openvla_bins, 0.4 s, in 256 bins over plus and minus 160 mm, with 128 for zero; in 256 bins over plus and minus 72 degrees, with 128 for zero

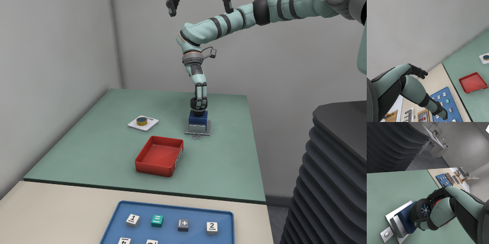R 49 -65 822, 0 87 49, 15 49 -86, 46, tips 14 10 105, 18 69 105, 3 69 105. L 31 -197 451, 1 87 49, 99 -7 11, 81, tips 13 10 103, 18 -89 104, 3 -90 105. Base. Camera 448, 0 -87 -49

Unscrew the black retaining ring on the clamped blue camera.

129 127 127 128 54 87 98 128 129 127 128 128 128 128 128 128 128 128 128 128 128 128 255 128 128 128 128 128 128 128 128 128 128 128 128
